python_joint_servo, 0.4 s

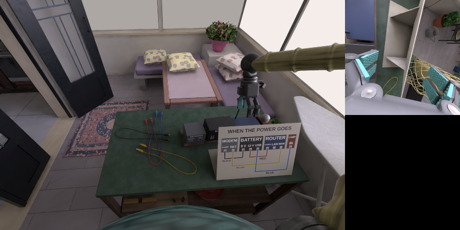R joints 134 60 27 103 118 87 -52, 598 -494 309, -42 0 -91, -89 22 41, 112. Torso joints 760. Base. Head -12 45. Camera 130 -19 851, 69 -15 -71, -21 -98 0
arm.servo_j([2.345, 1.046, 0.473, 1.795, 2.055, 1.518, -0.915])
arm.gripper.move(0.112)
torso.move(0.760)
base.move(0.000, 0.000, 0.000)
head.move(-0.211, 0.787)

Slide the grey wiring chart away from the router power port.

arm.servo_j([2.337, 1.049, 0.456, 1.769, 2.129, 1.556, -1.025])
torso.move(0.761)
base.move(0.000, 0.000, -0.001)
